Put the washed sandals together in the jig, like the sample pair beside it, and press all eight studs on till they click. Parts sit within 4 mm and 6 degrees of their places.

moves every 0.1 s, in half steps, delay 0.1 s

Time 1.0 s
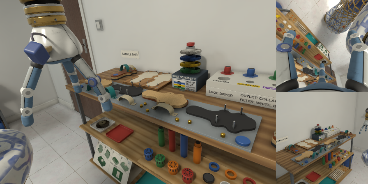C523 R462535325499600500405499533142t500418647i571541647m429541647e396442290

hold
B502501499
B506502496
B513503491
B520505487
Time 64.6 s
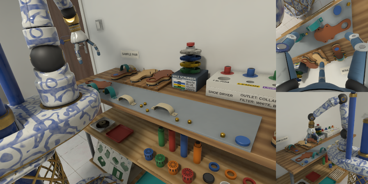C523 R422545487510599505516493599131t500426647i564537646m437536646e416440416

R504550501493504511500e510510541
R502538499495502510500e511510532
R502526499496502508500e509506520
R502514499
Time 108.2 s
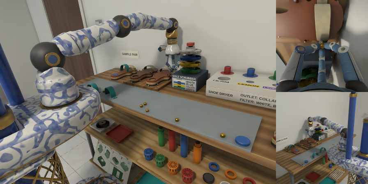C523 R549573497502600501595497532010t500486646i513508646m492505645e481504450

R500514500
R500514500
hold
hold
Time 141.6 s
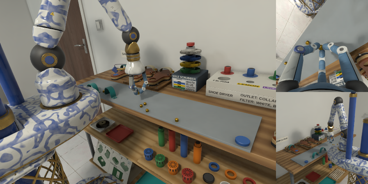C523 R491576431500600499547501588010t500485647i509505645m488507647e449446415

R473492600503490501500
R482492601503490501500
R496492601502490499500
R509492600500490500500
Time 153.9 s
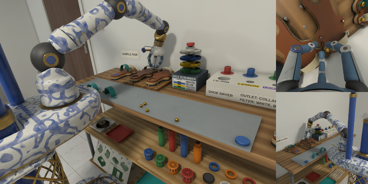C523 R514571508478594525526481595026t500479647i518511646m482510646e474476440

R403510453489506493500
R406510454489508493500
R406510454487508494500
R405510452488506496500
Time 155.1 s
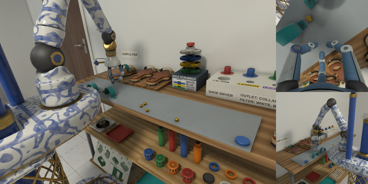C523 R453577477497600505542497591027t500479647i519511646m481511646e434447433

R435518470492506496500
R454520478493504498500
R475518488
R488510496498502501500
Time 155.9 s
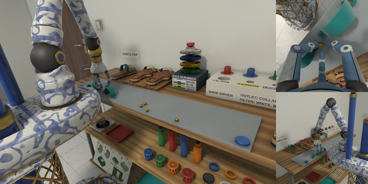C523 R440582471500600499545501589027t500479647i519511646m481511646e428448435

R500510500
R502520499
R502522499
R500518500
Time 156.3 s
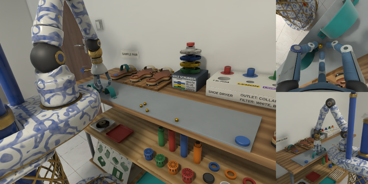C523 R440585471500600499545501589027t500479647i519511646m481511646e429449438

R500510500
hold
hold
hold
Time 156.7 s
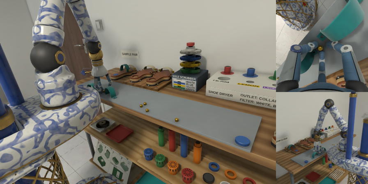C523 R440587471500600499545501589027t500479646i518511646m481511646e429450440

Rt500499500
Rt500504500i496497500m504497500
Ri492495500m508495500
Rt500504500i496498500m504498500
Rt500505500i496498500m504498500
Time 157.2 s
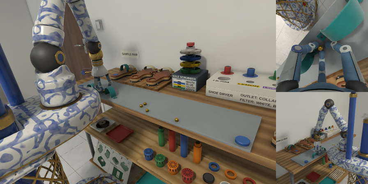C523 R440587471500600499545501589017t500482646i514508646m486508646e429450440

Ri497499500m503498500
Rt500504500
Rt500501499i498498498m503498498
hold
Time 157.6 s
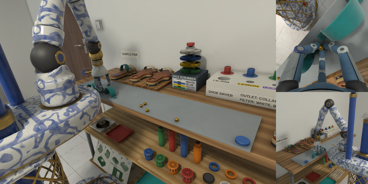C523 R440587471500600499545501589012t500485647i511507646m488508647e429450439

Rt500503499i497498499m504497498
hold
hold
hold
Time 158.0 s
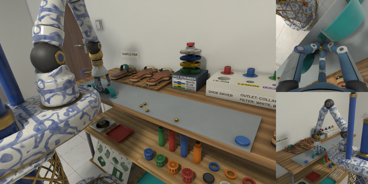C523 R440587470500600499545501589010t500486646i509505646m489508646e429450440

hold
R500486500
R502470499500498500500m502496499
R511452501499490498500
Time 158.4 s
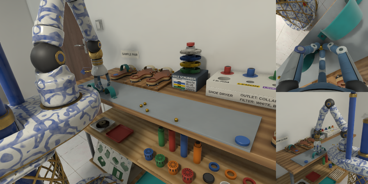C523 R440584470500600499545501589010t500486647i509505646m489508646e428448437

R522444507501482497500
R541456534502482499500
R561476561500486500500
R570488575499492498500
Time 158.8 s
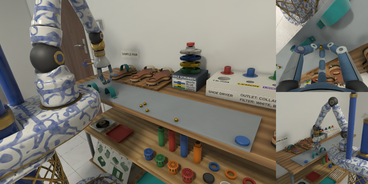C523 R449575478500600500533500594010t500485647i509505646m488508647e430447433

R570490575501494497500e526526544
R568492574502494499500e528530545
R568494576502494499500
R569494578502494499500
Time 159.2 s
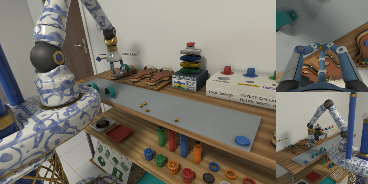C523 R465573495501600500529500596010t500485647i509505646m488508647e437454443

R568492576
R568494576501496497500
R569494578501496497500
R568494576502496499500
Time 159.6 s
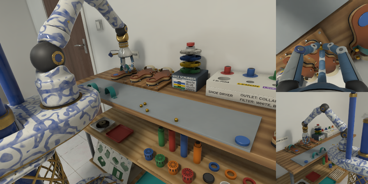C523 R480571512501600500526500597010t500485647i509505646m488508647e446465453

R568496576504496499500
R568496576504496499500
R565498573502496499500
R559502567502496499500
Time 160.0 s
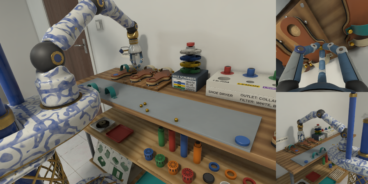C523 R495570528500600500523500597010t500485647i509505646m488508647e455482462

R552506558
R535512541503498497500
R521516524
R508510512
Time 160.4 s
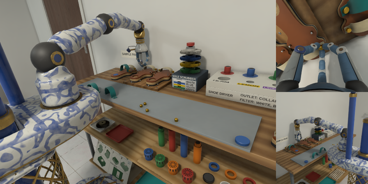C523 R503573538501600501521499598010t500485647i509505646m488508647e460503468

hold
hold
hold
R500504500
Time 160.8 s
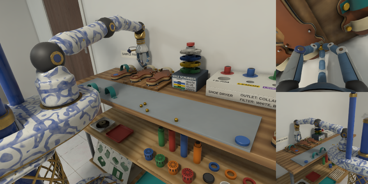C523 R503573538502600502521498598010t500485647i509505646m488507647e460504468

R500510500
R500514500
R501514502
R500508500
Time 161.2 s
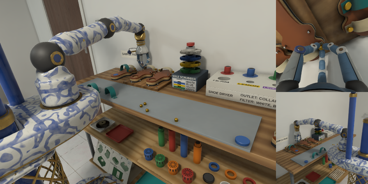C523 R503576538502600501521498598010t500485647i509505646m488507647e460505468

R500502500
hold
hold
Rt500501499i500499499m501498499
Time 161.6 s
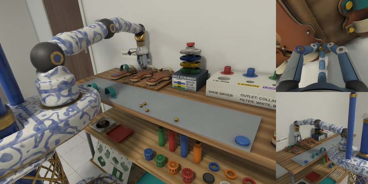C523 R503576538502600502521498598010t500485647i509505646m488507647e460505468

Rt500501500i500500501m501500500
Rt500499500i501501500m499501500
Rt500498500i502501500m498501500
Rt500497500i502502500m497501500
Rt500497500i503502500m497501500
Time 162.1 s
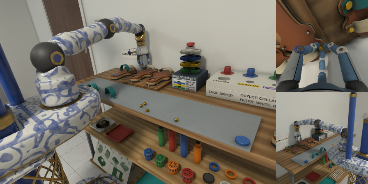C523 R503576538502600502521498598013t500483647i510506646m487509647e460505468

Rt500496500i505503501m497502500
Ri505503501m498501500
Rt500497500
hold
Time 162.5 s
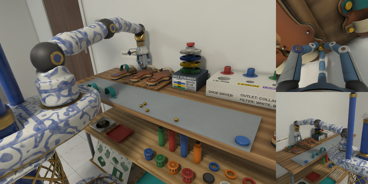C523 R503576538502600502521498598021t500481647i515509647m484510647e460505468

Rt500498500i501501500
hold
Ri501500500
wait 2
R500488500t500504501i495497500m505497500
R500476500
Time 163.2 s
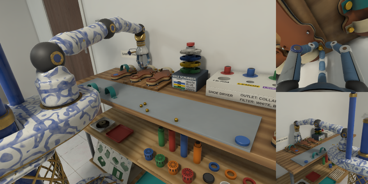C523 R503575538502600501521498598022t500480647i516509647m484510647e460505468

R501478502502500499500t500505500i495497500m505496500
R503488501t500506500i495497500m505496500
R503496501502500499500t500506500i495497500m505497500
R503500503504500499500t500506500i495497500m506497500
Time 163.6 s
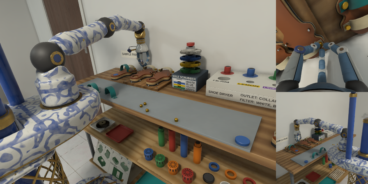C523 R504572539502600503521497598007t500487647i510505647m491505647e460503468

R503502503t500506499i495497499m506497499
R503508501t500506499i495497499
R499518498t500502499i497499498m503498498
R499526496t500504498i494497497m507496496
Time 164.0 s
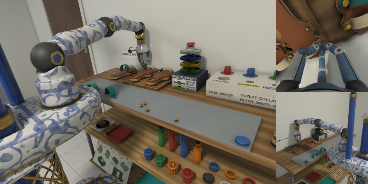C523 R504574539503600504521495598000t500493646i507504647m494504648e460502468

R499536498t500516490i477487483m523486482
R500544500t500528480i463478463m537477462
R501542502t500532473i458475449m542474447
Rt500529478i461476456m540475455
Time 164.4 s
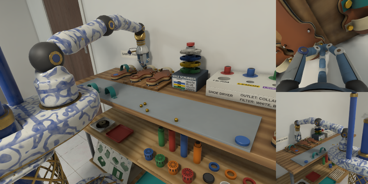C523 R504575538503600505521494598000t500497643i506505646m495505647e460502467

Rt500528478i461476455m540475454
R499538503t500528478i460476454m541475453
R499526504t500529477i460475453m541474451
R500510506t500529476i459475451m541474450
R500498506t500530475i459475450m542474448
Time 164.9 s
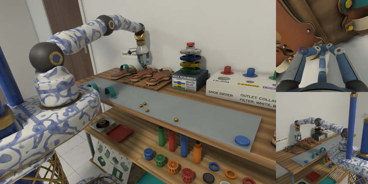C523 R504575538503600504521495598000t500497643i505504646m495504647e460502468

R500486506m542474449
R501484502t500529477i460476453m540475452
Rt500529476i460476452m541475450
Rt500530475i459475451m541474449
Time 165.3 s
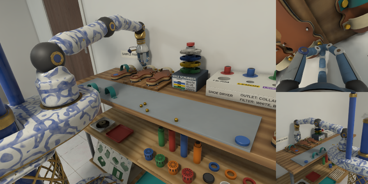C523 R504573539503600504521495598000t500497643i505504646m495504647e460503468

Rt500531474i459475449m542474447
Rm541474448
R497500499t500521484i467480466m533479465
R496500499t500500497i490493490m510493489
R496498499498498501500t500484503i510505500m490505500
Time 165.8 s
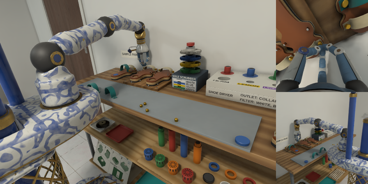C523 R504573539502600504521496598000t500497643i505504646m495504647e460502468

R495500498t500484503i512507501m487507501
R497502497498500501500
R497502499m493504501
R498508501
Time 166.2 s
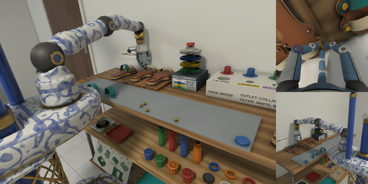C523 R503573539502600503520497598022t500480646i516510647m484510647e460503468

R500514500
R499516498
R499514498m500499500
R500508500t500501501i499499500m501499500
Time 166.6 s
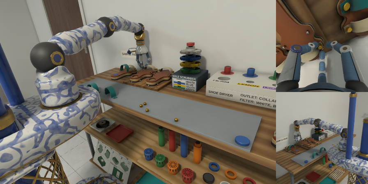C523 R503576539502600502520497598025t500480646i518511647m482511647e460503468

hold
hold
hold
Rt500503500i497498500m503498500
Rt500506500i495497500m504497500
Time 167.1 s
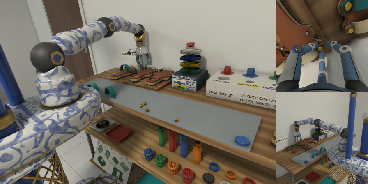C523 R503577539502600503520497598023t500481647i517510647m483510647e460503468

Rt500506500i495497500m505497500
Rt500503499i498499499m503499499
Rt500503498i497498498m503498498
hold
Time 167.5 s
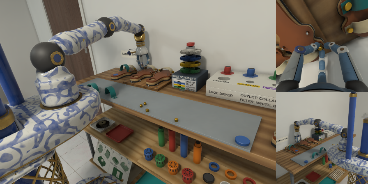C523 R503577539502600503520497598012t500485647i510506646m487508646e460503468

Rt500504498i496498498m504497498
R498498501t500504499i497498499
R498494501
R498490501
R500488500
hold
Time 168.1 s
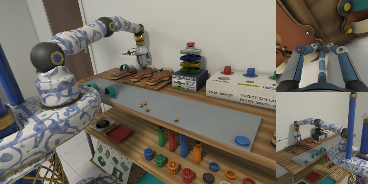C523 R502576539502600503520497598008t500486647i508504645m488508646e459503468

hold
hold
R496486495t500499500i502501501m499500500
R489474487t500491501i509506502m492505502
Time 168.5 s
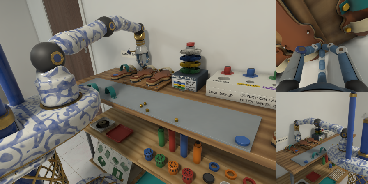C523 R502574539502600503520497598005t500489646i508504645m490506645e459501468

R475476464t500482501i518510502m484509502
R460484440t500481500i518511501m483510501
R447488421498500501500t500487500
R444494411i507504500
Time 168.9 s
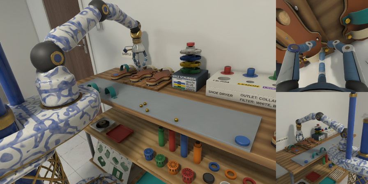C523 R496570529502600503520496598041t500470646i524514647m475514647e456484463

R452500404
R463502398
R481502395497500503500
R497502391
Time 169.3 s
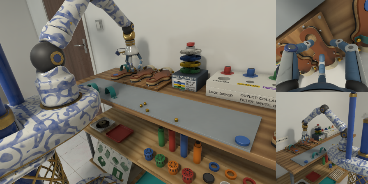C523 R486570505502600503520497598050t500467647i529517647m472516646e449461447

R512502392
R522500393496500501500
R529500395
R535502397
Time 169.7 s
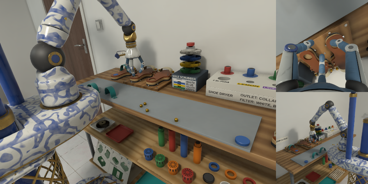C523 R491570481501600502520498598050t500467647i529517647m472516646e449453435

R540502400
R542500401
R545500402
R547500402
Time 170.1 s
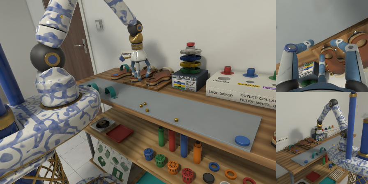C523 R500570459501600502520498598050t500467647i529517647m472516646e452450424

R550500405496500501500
R552500406e518502473
R552500406
R555500407
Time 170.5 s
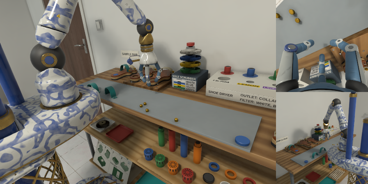C523 R511570438500600501520499598050t500467647i529517647m472516646e457450417

R557500407
R555502409
R555500409
R557500408
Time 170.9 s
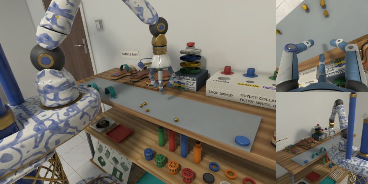C523 R523570418500600501520499598050t500467647i529517647m472516646e464453409

R557500408
R558500410
R558500410
R557502408
